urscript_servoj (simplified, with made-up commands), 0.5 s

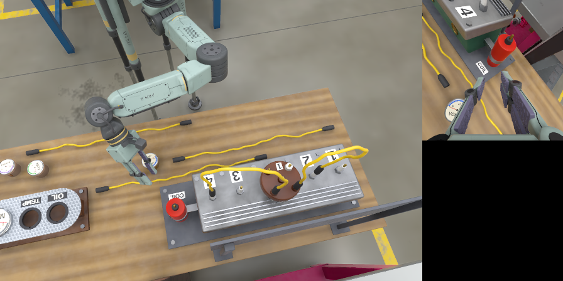R joints -3 106 81 98 112 103 -125, 716 -358 150, 63 6 -77, 46 -83 31, 32. Torso joints 568. Base. Camera 1036 -333 1022, -32 21 -92, 57 82 -1
servoj([-0.0563, 1.8455, 1.4089, 1.7134, 1.9597, 1.8024, -2.1830])
rq_move(187)
set_torso([0.568])
set_base([0.000, 0.000, 0.0000])

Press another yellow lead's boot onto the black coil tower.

servoj([0.1744, 1.7674, 1.3766, 1.3278, 1.6181, 1.7675, -2.4709])
